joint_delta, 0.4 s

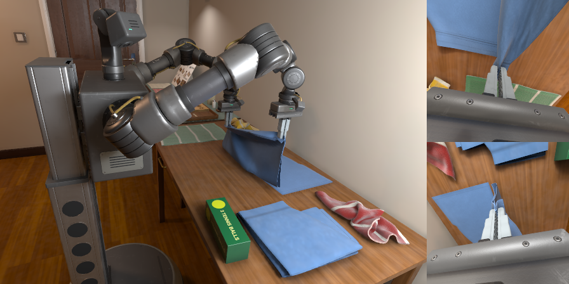R joints 126 13 -124 76 -75 40 56, 599 -194 1020, 0 0 -100, -100 -1 0, 3. L joints 116 22 -124 84 -69 26 -119, 596 236 911, 0 0 -100, -100 -1 0, 5. Torso joints 622. Base. Camera 23 -868 1353, 37 83 -41, 92 -38 6

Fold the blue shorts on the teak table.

R512543542597494468560498 L510534522590496470553499 B528500501
